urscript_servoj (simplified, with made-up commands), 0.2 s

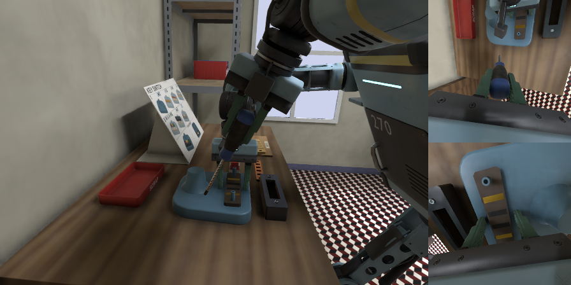R joints 113 7 -96 85 -93 83 -12, 488 25 47, -1 0 -100, 100 0 -1, 56. L joints 150 54 -109 123 95 -68 145, 483 199 241, 38 -18 -91, -89 20 -41, 29. Torso joints 409. Base. Camera 487 644 364, 8 -95 -31, -100 -9 2
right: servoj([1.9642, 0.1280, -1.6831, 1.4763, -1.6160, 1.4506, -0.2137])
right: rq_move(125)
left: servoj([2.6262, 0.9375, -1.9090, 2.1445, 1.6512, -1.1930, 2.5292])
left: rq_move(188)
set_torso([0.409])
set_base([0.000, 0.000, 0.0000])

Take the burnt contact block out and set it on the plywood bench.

right: rq_move(210)
left: rq_move(255)
